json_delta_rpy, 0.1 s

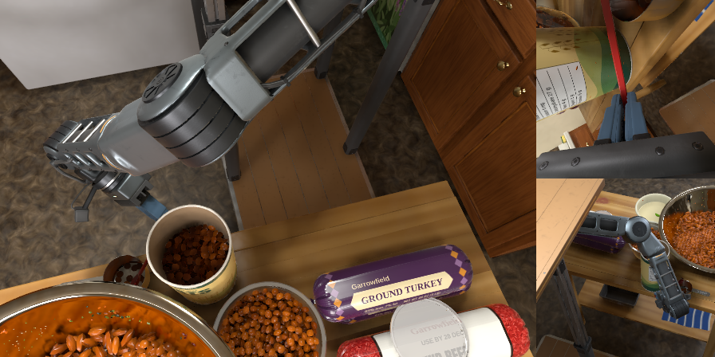R 458 -451 69, 55 53 -65, -41 -50 -76, 8. Camera 741 -336 838, -38 13 -92, 26 97 3

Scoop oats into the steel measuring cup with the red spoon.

{"arm": {"position": {"x": -1.2, "y": -1.5, "z": -1.0}, "rotation": {"roll": 3.1, "pitch": -2.5, "yaw": -0.2}, "grip": 0.06}}
